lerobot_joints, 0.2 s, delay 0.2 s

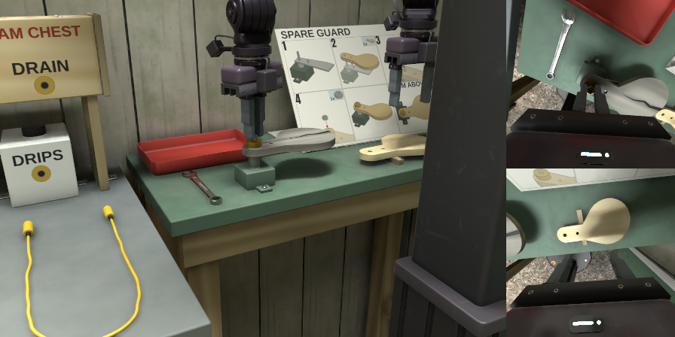R joints 55 69 -88 117 -67 -25 133, 331 -275 137, 0 0 -100, 1 -100 0, 70. L joints 89 13 -132 102 -48 -9 -161, 362 59 104, 0 -1 -100, 39 -92 0, 13. Torso joints 948. Base. Camera -378 377 330, 86 -37 -35, -40 -92 -2
{"right_j1.pos": 55.0, "right_j2.pos": 68.6, "right_j3.pos": -88.1, "right_j4.pos": 117.0, "right_j5.pos": -66.6, "right_j6.pos": -24.9, "right_j7.pos": 132.6, "right_grip.pos": 64, "left_j1.pos": 88.7, "left_j2.pos": 12.8, "left_j3.pos": -132.0, "left_j4.pos": 101.9, "left_j5.pos": -48.2, "left_j6.pos": -9.5, "left_j7.pos": -161.2, "left_grip.pos": 11, "t1.pos": 947.5, "forward.pos": 0.0, "left.pos": 0.0, "turn_left.pos": 0.0}

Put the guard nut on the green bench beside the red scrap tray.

{"right_j1.pos": 55.0, "right_j2.pos": 68.6, "right_j3.pos": -88.1, "right_j4.pos": 117.1, "right_j5.pos": -66.7, "right_j6.pos": -25.0, "right_j7.pos": 132.7, "right_grip.pos": 64, "left_j1.pos": 86.9, "left_j2.pos": 14.0, "left_j3.pos": -129.8, "left_j4.pos": 101.6, "left_j5.pos": -50.6, "left_j6.pos": -10.6, "left_j7.pos": -150.7, "left_grip.pos": 0, "t1.pos": 947.5, "forward.pos": 0.1, "left.pos": 0.0, "turn_left.pos": 0.0}
